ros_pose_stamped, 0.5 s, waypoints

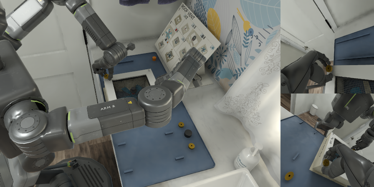R 502 -206 112, 0 0 -100, -90 43 0, 30, tips 15 24 124, 24 69 125, 6 70 125, -10 40 66, -22 39 59. L 385 69 112, 1 0 -100, 13 -99 0, 30, tips 15 -24 124, 24 -69 125, 6 -70 125, -10 -40 66, -21 -39 59. Base. Camera 38 -630 822, 42 53 -74, 80 -61 2
right_pose: {position: {x: 0.5016, y: -0.2057, z: 0.1124}, orientation: {x: -0.533, y: 0.846, z: 0.001, w: 0.001}}
right_gripper: {position: 0.0299}
right_thumb: {thumb_x: 0.0147, thumb_y: 0.0244, thumb_z: 0.1243}
right_index: {index_x: 0.0238, index_y: 0.0690, index_z: 0.1251}
right_middle: {middle_x: 0.0064, middle_y: 0.0696, middle_z: 0.1253}
right_ring: {ring_x: -0.0101, ring_y: 0.0402, ring_z: 0.0660}
right_little: {little_x: -0.0217, little_y: 0.0394, little_z: 0.0595}
left_pose: {position: {x: 0.3848, y: 0.0694, z: 0.1125}, orientation: {x: 0.998, y: 0.065, z: 0.003, w: 0.000}}
left_gripper: {position: 0.0296}
left_thumb: {thumb_x: 0.0145, thumb_y: -0.0245, thumb_z: 0.1240}
left_index: {index_x: 0.0242, index_y: -0.0686, index_z: 0.1254}
left_middle: {middle_x: 0.0059, middle_y: -0.0696, middle_z: 0.1253}
left_ring: {ring_x: -0.0099, ring_y: -0.0401, ring_z: 0.0657}
left_little: {little_x: -0.0211, little_y: -0.0393, little_z: 0.0592}
base: {forward: 0.0000, left: 0.0000, turn_left: 0.000}

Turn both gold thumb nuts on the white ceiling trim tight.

right_pose: {position: {x: 0.5032, y: -0.2050, z: 0.1124}, orientation: {x: -0.533, y: 0.846, z: 0.000, w: 0.000}}
right_gripper: {position: 0.0296}
right_thumb: {thumb_x: 0.0148, thumb_y: 0.0247, thumb_z: 0.1243}
right_index: {index_x: 0.0238, index_y: 0.0684, index_z: 0.1251}
right_middle: {middle_x: 0.0064, middle_y: 0.0697, middle_z: 0.1253}
right_ring: {ring_x: -0.0101, ring_y: 0.0403, ring_z: 0.0661}
right_little: {little_x: -0.0211, little_y: 0.0394, little_z: 0.0589}
left_pose: {position: {x: 0.3853, y: 0.0708, z: 0.1113}, orientation: {x: 0.998, y: 0.064, z: 0.001, w: 0.000}}
left_thumb: {thumb_x: 0.0146, thumb_y: -0.0243, thumb_z: 0.1240}
left_index: {index_x: 0.0242, index_y: -0.0683, index_z: 0.1253}
left_middle: {middle_x: 0.0059, middle_y: -0.0697, middle_z: 0.1253}
left_ring: {ring_x: -0.0099, ring_y: -0.0400, ring_z: 0.0657}
left_little: {little_x: -0.0208, little_y: -0.0394, little_z: 0.0592}
base: {forward: 0.0000, left: 0.0001, turn_left: 0.000}
